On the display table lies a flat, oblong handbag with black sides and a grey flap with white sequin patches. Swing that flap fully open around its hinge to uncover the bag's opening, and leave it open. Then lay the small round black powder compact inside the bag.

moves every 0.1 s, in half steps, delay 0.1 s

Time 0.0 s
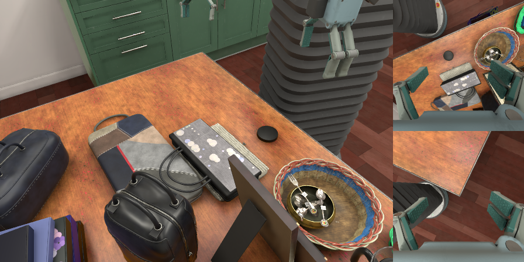C545 R493614522492596472418509557120e555579546 L560581375500600500517500401120e618521358

hold
R500504500 L500504500
R500518500e500518500 L500518500e500518500
R500536500e500536500 L500536500e500536500
R500550500e500550500 L500550500e500552500
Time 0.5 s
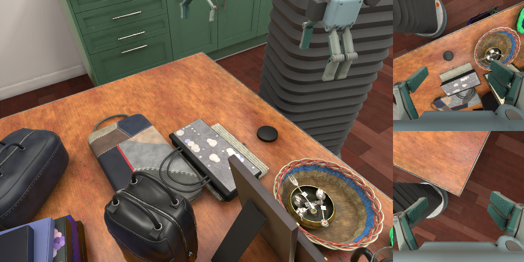C545 R493617522492596472418509557120e555580546 L560583375500600500517500401120e618522358

R500556500e503550500 L500556500e500558500
R500552500e503548500 L500552500e500554500
R500544500e500544500 L500544500e500544500
R500538500e500542500 L499538501e500540500
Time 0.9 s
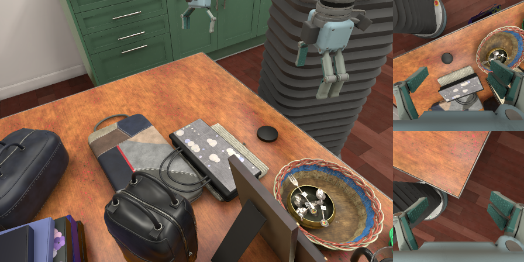C545 R493628522492596472418509557120e555590546 L560594375500600500517500401120e618534358

R501538501e499542501 L501538501e500538500
R500526500e496540502 L500526500e499528499
R500512500 L500512500
hold
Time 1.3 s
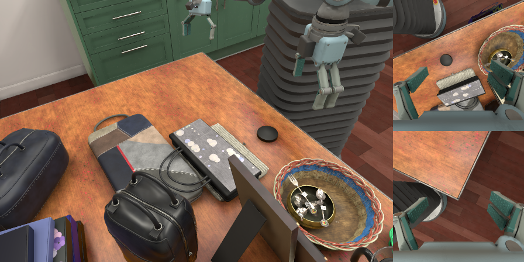C545 R493635522491596472418509557120e555599546 L560601375500600500517500401120e618541358

hold
hold
hold
L496506499497504503460
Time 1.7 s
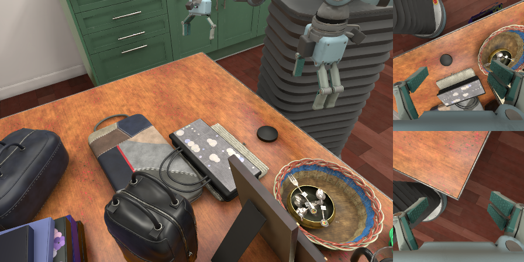C545 R493634522492596472418509557120e555599546 L560601375500600500517500401120e618541358

L489510498495510506460e503520503
L479518496492520512460e500542506
L472524495488526516460
L467526494484528518460
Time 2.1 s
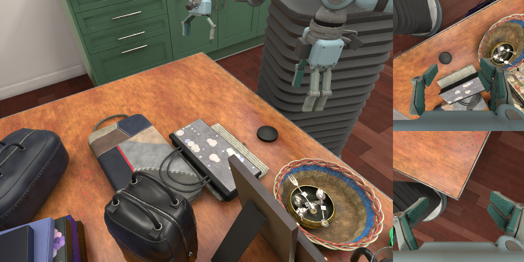C545 R493634522492596472418509557120e554600546 L557603374494600496507497400077e618545359

L466528496484528518478
L463528496481530518500
L463528496481530518500
L462526497478530518500
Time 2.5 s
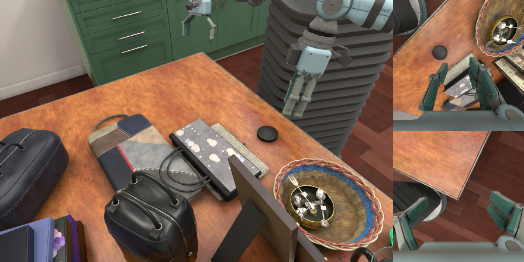C545 R493634522492596472418509557120e555599546 L550609373481597487488485402046e618558361

L463526498478528518500
L463526498477528516500
L463528498477528516500
L462528500475526515500
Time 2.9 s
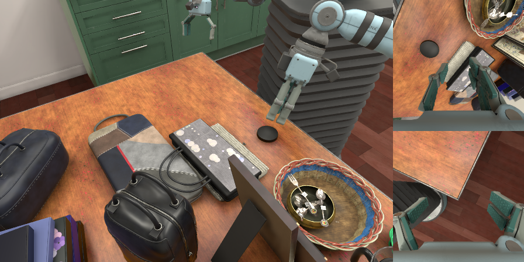C545 R493634522492596472418509557120e555599546 L543615372467592479471468410046e618571366

L462524500475524515500
L460524501472524515500
L462524503471524514500
L463524504469524512500
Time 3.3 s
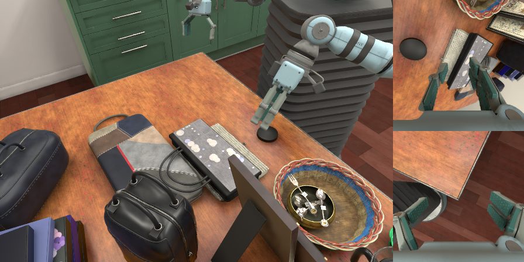C545 R493634522492596472418509557120e555599546 L535620372454584470460451423046e618585375

L462524506469522512500
L463522507468520511500
L463522507466520510500
L465520508465518508500
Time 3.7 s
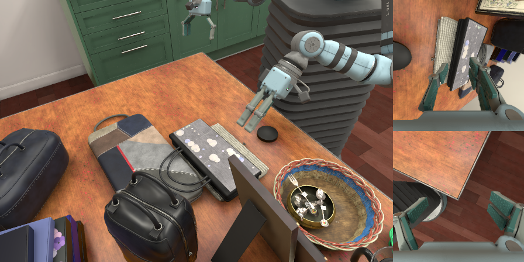C545 R493634522492596472418509557120e555599546 L527625373443573462454433442046e618598389

L466520510466516507500
L473514511472512504500
L482510508482508502500
L492504503490504502500
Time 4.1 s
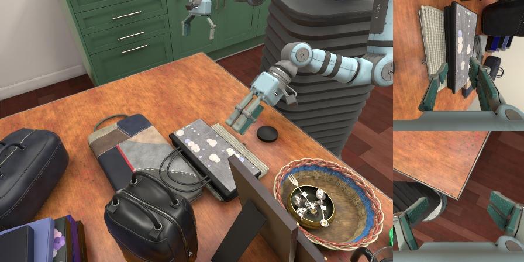C545 R493635522492596472418509557120e555599546 L520629375436561454451421463046e616607404

hold
hold
L500500500500500500500
hold
hold
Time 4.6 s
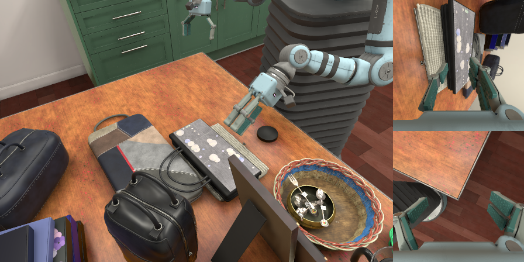C545 R493635522492596472418509557120e555599546 L520629375436560453452420464046e616607405

L497512497
L491524495
L485532489499500501500
L483534486497500503500
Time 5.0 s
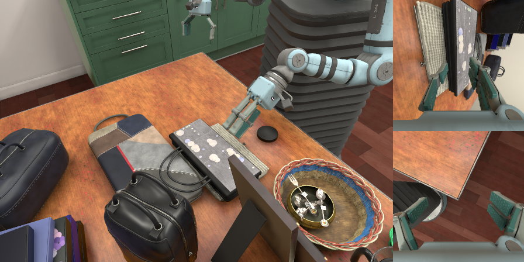C545 R493635522492596472418509557120e555599546 L519632375436560453452420464046e615607406

L481530485497500503500
L481520485497500503500
L483510486
L485502489
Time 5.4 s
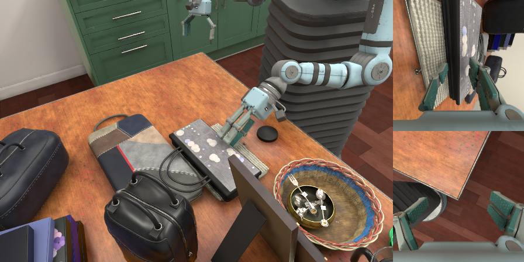C545 R493635522492596472418509557120e555599546 L515637371434558452453419466046e612608407

L491494492
L494488495
L497486497
L499484499
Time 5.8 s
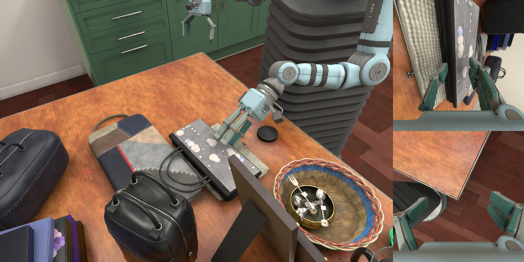C545 R493635522492596472418509557120e555599546 L513636370434558452453418466046e610607406

L499480499
L499474499
L494462497
L488452492
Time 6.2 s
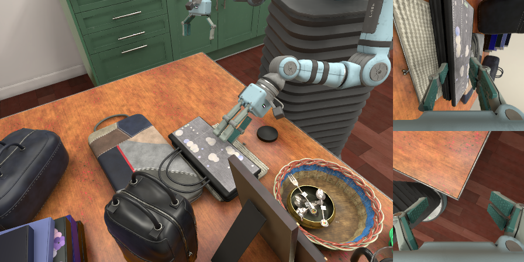C545 R493635522492596472418509557120e555599546 L513632370434558452453419466046e610607405

L477440484501500499500
L467430474503500497500
L455432466503500497500
L446438461503500497500
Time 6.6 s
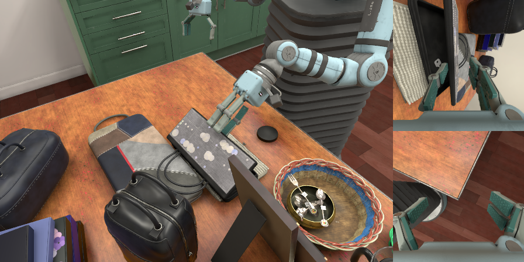C545 R494634522492596472418509557120e555599546 L507619366435560453452420465046e604604399

L439450457504500496500
L435458453503500494500
L430470449501500496500
L430482449503500497500
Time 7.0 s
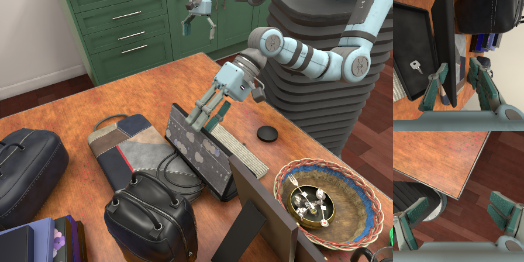C545 R494634522491596472418509557120e555599546 L495609357438564454448423463046e587596394

L429494447503500497500
L430504449503500497500
L438516453
L449522464500500500500
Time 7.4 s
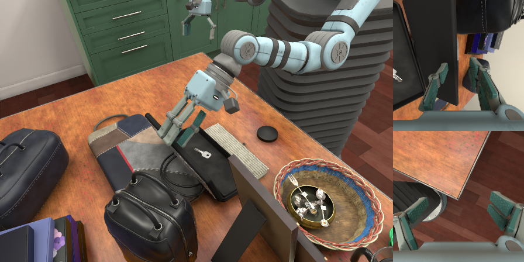C545 R493635522491596472418509557120e555599546 L480609346440567456446426461046e571585393

L462526473
L474524481
L484520488
L490514493
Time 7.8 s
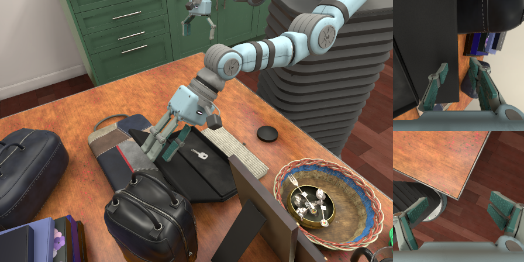C545 R493635522492596472418509557120e555599546 L473614341440567457446426460046e561575394

L494508497
hold
L500502500
L500502500501500499500
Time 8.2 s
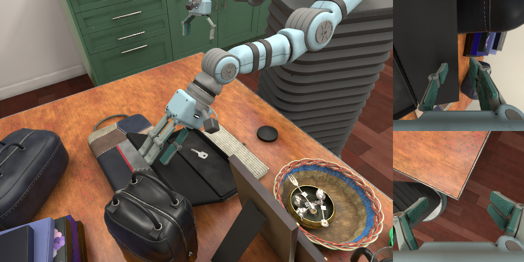C545 R493635522492596472418509557120e555599546 L472615340440567456446425461046e559572394

hold
hold
L510498507500500500540
L522494515499502499540
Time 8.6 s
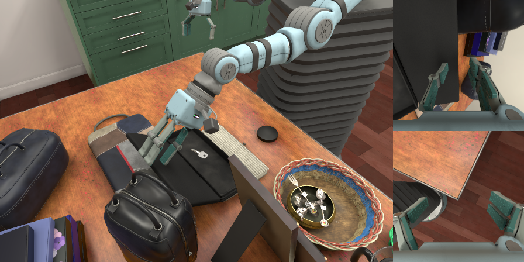C545 R493635522492596472418509557120e555599546 L472615340440567457446426460046e558571394

L543492530493506493540
L562490542485512489531
L578492554482518484500
L581496557480522481500
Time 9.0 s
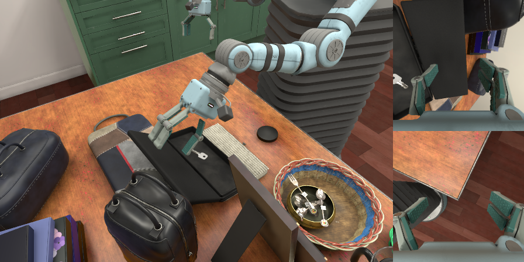C545 R493635522492596472418510557120e555599546 L482613347441567455440426469088e569584394

L580502555479524478500
L572506548478526477500
L567510546478524477500
L568512544478524477500
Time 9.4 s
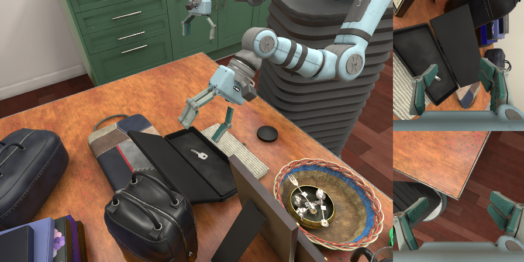C545 R493635522492596472418509557120e555599546 L498613358443568454426433491088e584595394

L565514544478524477500
L567514543478524477500
L565516542478524477500
L565518542478524477500
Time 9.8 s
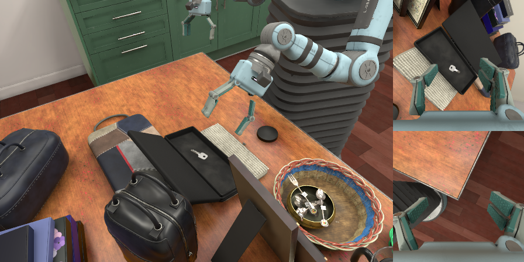C545 R493635522492596472418509557120e555599546 L513616368446569452417447518088e599602397

L564520543478524477500
L565524544478522477500
L567526543478522477500
L568530544478522477500
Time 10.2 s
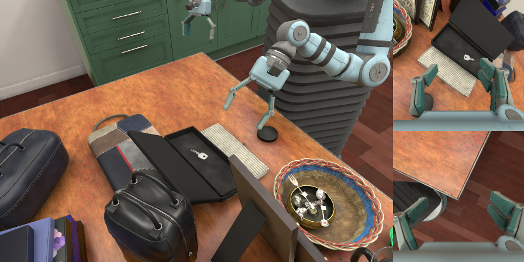C545 R493635522492596472418509557120e555599546 L526620377448569450415464539088e610606404

L572538548478524477500
L574544550479524478500
L569548546481520479500
L562550539482516484500
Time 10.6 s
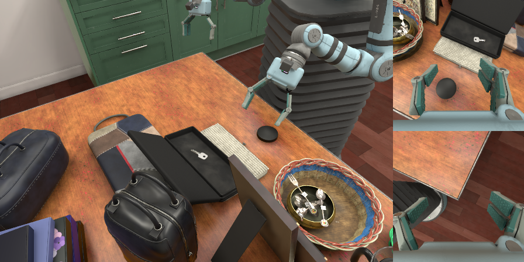C545 R493635522492596472418509557120e555599546 L539627385449569448418481555088e622609414

L545542528490510490500
L529530519
L513516509
hold
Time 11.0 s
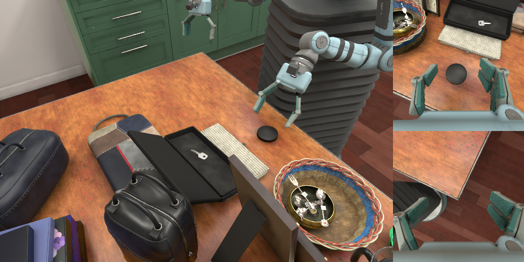C545 R494635522492596472418509557120e555599546 L547635391450569447421490561088e634608426

hold
hold
hold
L500508497
L497518494
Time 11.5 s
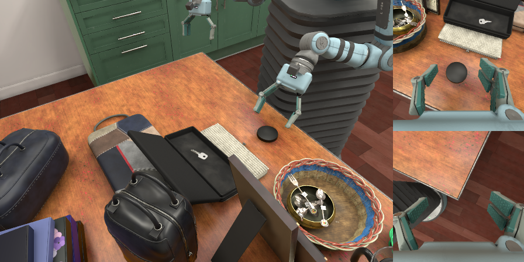C545 R493635522492596472418509557120e555599546 L547635391450569447421490560088e634608427

L496532493
L493538493
L497536494
L497530497501500499500
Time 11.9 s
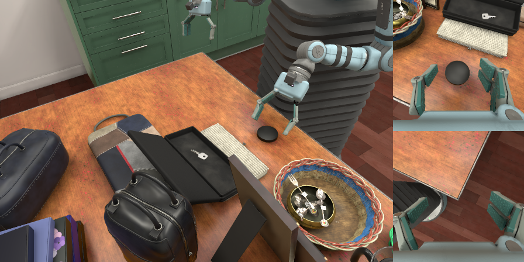C545 R493635522492596472418509557120e555599546 L546642389451569447421490560088e634608426

L499522499
L500516500
hold
L500504500
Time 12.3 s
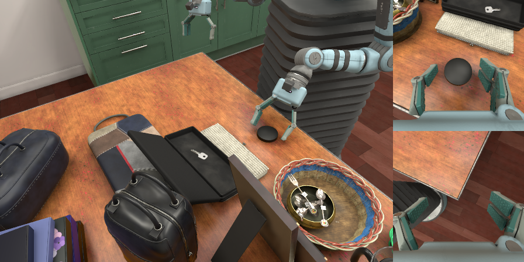C545 R493635522492596472418509557120e555599546 L546646389451569447421490560088e634608426

L500500500
hold
L500500500500500500469
L500500500
hold
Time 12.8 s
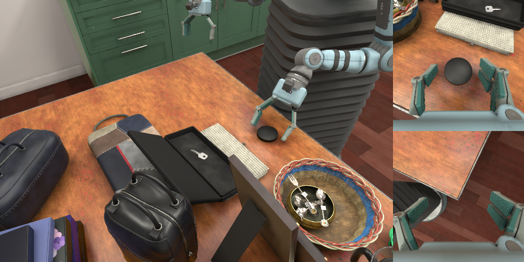C545 R493635522492596472418509557120e555599546 L546646389451569447421490560086e634608426

hold
hold
hold
L500500500500500500493
hold
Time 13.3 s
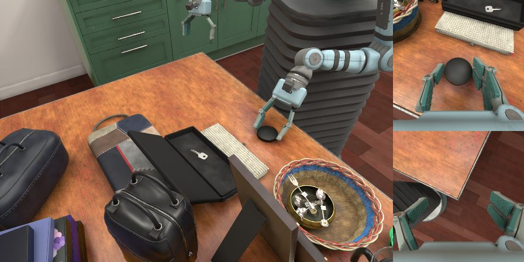C545 R493635522492596472418509557120e555599546 L546646389451569447421490560062e634608426

hold
L500500500500500500504
hold
hold
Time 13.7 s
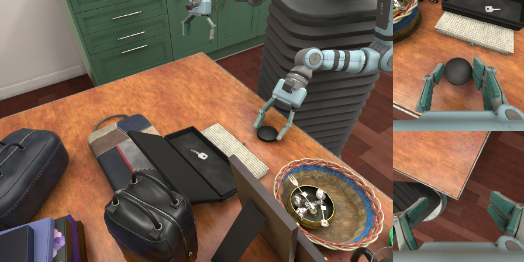C545 R493635522492596472418509557120e555599546 L546646389451569447421490560062e634608426

L500490500
L499476499
L494454495499502501500
L485438486496504502500
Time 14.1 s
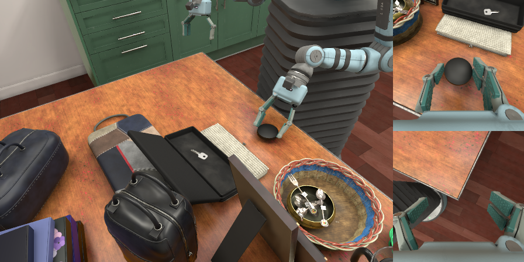C545 R493635522492596472418509557120e555599546 L546643389451569447421490560062e634608426

L469428469493506504500
L453430451492508509500
L440446438492508509500
L431464430490510510500
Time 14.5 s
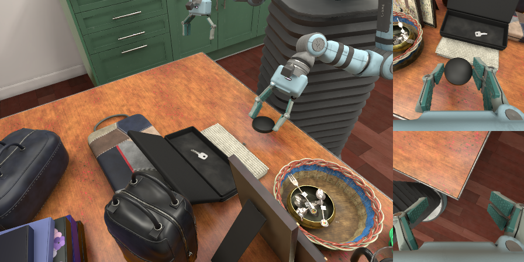C545 R493635522492596472418509557120e555599546 L537628380445565447425489565062e627607410

L425478425489510512500
L427488426490512510500
L427498426490510510500
L430508429492510512500
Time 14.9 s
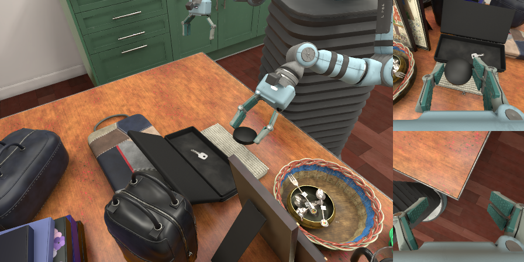C545 R493635522492596472418509557120e555599546 L523626366438558447430489570062e619604398

L437516436493508510500
L450520448495506506500
L466520466
L481518482
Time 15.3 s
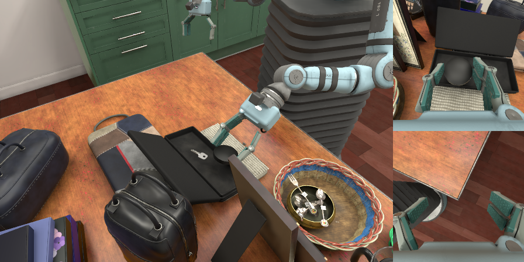C545 R493635522492596472418509557120e555599546 L511629354433553448434489574062e610601394

L491510495
hold
L501502501
hold
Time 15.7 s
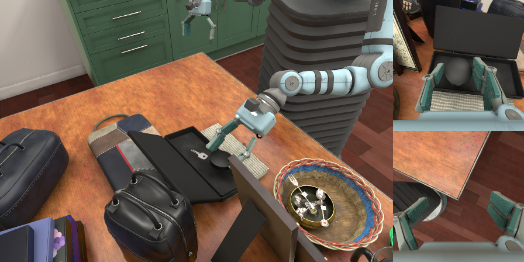C545 R493635522492596472418509557120e555599546 L509631352433553448434489574062e607601394

hold
hold
L497510500
L496524499
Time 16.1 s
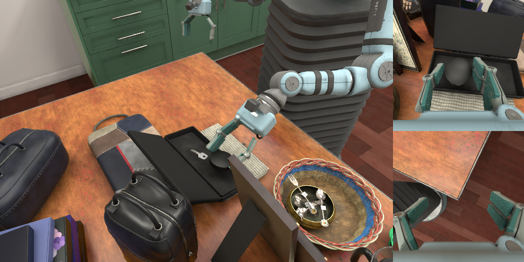C545 R493635522492596472418509557120e555599546 L509631352433553448434489574062e607601394

L496534499
L499536499503502500500
L506528505
L515516511503500497500
